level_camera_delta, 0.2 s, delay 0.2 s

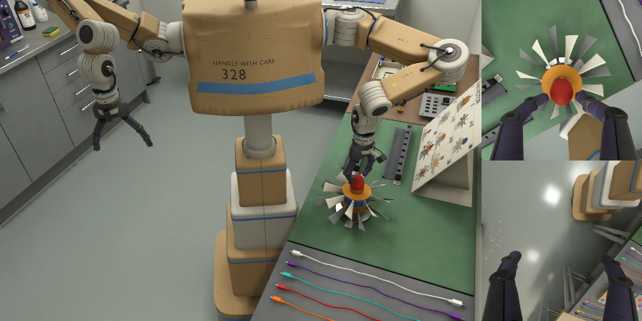R -379 642 885, 0 100 0, 100 0 2, 126, tips 0 -74 146, 0 74 147. L 308 869 945, 1 100 1, -83 1 -55, 42, tips 0 30 146, 0 -29 146. Base. Camera 1809, -5 63 77, 100 8 0

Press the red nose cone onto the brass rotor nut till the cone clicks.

L501467495500500500499t500500501i500500500 B500500500
